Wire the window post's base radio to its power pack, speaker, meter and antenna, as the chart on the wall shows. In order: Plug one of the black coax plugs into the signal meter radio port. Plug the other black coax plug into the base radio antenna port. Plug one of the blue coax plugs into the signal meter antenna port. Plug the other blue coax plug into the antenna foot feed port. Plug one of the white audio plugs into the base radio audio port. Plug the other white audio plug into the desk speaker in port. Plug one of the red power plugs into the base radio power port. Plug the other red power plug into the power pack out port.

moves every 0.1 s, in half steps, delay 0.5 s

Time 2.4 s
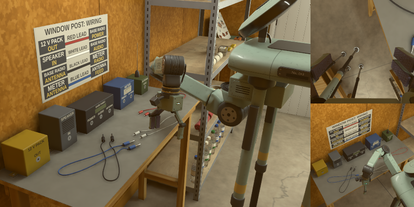C523 R516629501494598483434509575120e514600596

hold
B501503500
B503510500
B506519500
B508527500
B510533500
B510535500
B510533500
B509530500
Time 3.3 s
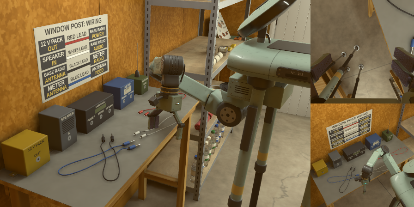C523 R513629498494598483434509575120e511600593

B507523500
B504514500
hold
hold
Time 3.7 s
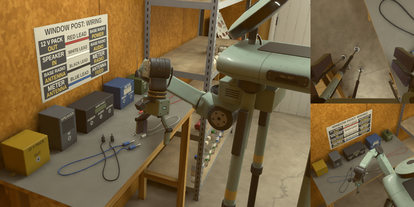C523 R501629489494598483434509575120e499600584

hold
hold
hold
hold
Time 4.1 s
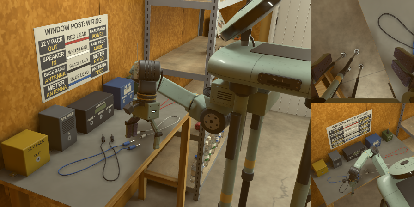C523 R496629484495598483434509575120e493600579

R495500509499506503460
R486500519500516504460
R475500534496530510460
R466500546493542516460
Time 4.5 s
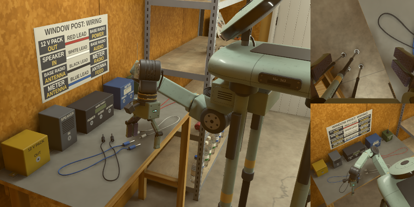C523 R496629484494598483434509575120e494600579

R461498552489552522460
R459498555486560525460e554490560
R461500554485562521460e552494555
R461500552483562517460e551492547
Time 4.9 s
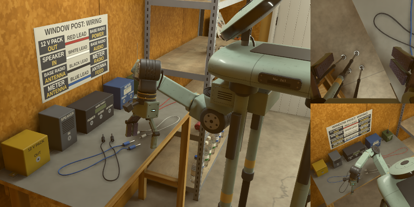C523 R493629488488598483443508582107e497599584

R461500554484564513460e547490537
R460500557482566509462e544488530
R461500554483564507500e537486524
R461500554483564505500e533486517
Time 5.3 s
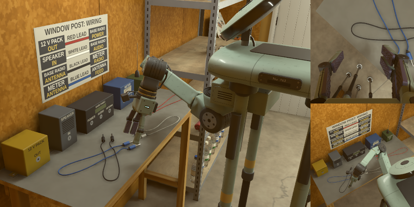C523 R485629499466593483480511597071e508598597

R461502554486566501500e527482513
R464504555488566498500e519474499
R465506553496564491500e504464483
R467508552503564481500e490458470
